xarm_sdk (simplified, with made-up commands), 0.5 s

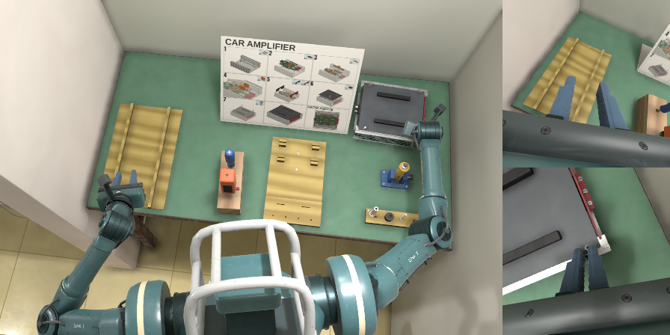R 546 -592 77, 34 -20 -92, -49 -87 1, 7. L 453 287 283, 81 -1 -58, -1 -100 0, 30. Base. Camera -43 -7 1539, 35 -3 -93, -13 -99 -2
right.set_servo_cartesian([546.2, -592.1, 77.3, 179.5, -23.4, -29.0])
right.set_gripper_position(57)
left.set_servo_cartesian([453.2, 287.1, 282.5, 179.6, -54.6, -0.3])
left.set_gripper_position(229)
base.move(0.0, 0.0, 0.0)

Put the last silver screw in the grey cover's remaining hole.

right.set_servo_cartesian([555.7, -597.7, 64.1, 179.7, -23.8, -29.6])
right.set_gripper_position(3)
left.set_servo_cartesian([453.3, 287.1, 282.4, 179.6, -54.5, -0.3])
base.move(0.1, -0.1, 0.0)
